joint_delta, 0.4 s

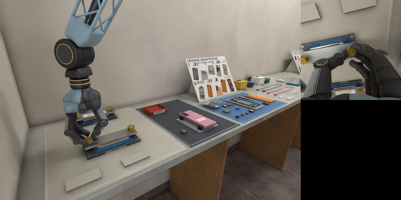R joints 1 56 18 90 -24 38 -35, 780 140 57, 0 0 -100, 45 90 0, 16, tips 0 -19 174, 30 12 176, 0 20 178, -30 6 174. Torso joints 645. Base. Camera 278 324 358, 68 -66 -33, -70 -71 -1

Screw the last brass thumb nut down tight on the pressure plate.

R426481391512644473902485t500520491i500494498m500485495r500500499 B500500500
